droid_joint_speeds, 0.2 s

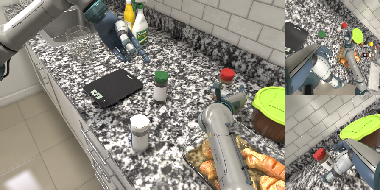R joints 94 29 81 65 14 40 -34, 837 -109 101, 73 62 -31, 64 -76 -1, 93, tips 15 -10 122, 21 103 119, 4 105 123, -13 105 119, -28 102 98. L joints 116 43 102 78 90 102 -115, 546 58 306, -22 -89 -41, -68 -16 71, 60, tips 15 10 122, 21 -93 122, 5 -37 101, -10 -37 110, -21 -42 100. Torso joints 715. Camera 206 -231 579, 57 47 -67, 64 -77 0

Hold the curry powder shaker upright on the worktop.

[-0.16, -0.42, 0.13, -0.72, 0.18, -0.29, -0.16, 0.00, 0.000, 0.000, 0.000, 0.000, 0.000, 0.000, 0.000, 0.000, 0.000, 0.000, 0.000, 0.000, 0.000, 0.000, 0.000, 0.00, 0.00, 0.00, 0.00, 0.00, 0.00, 0.00, 0.40, 0.000, 0.000, 0.000, 0.000, 0.000, 0.000, 0.000, 0.025, -0.041, 0.004, 0.016, -0.022, 0.005, 0.014, -0.013, -0.001]
